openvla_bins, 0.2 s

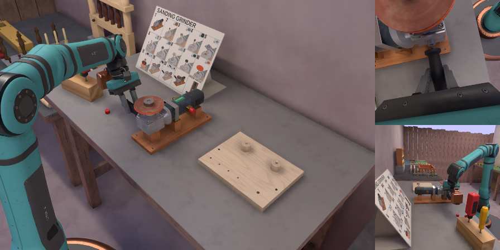R -202 -62 1225, 26 90 35, -74 42 -53, 30. Base. Camera 810, 0 -78 -63

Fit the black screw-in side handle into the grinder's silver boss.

130 130 126 128 128 128 43 128 128 128
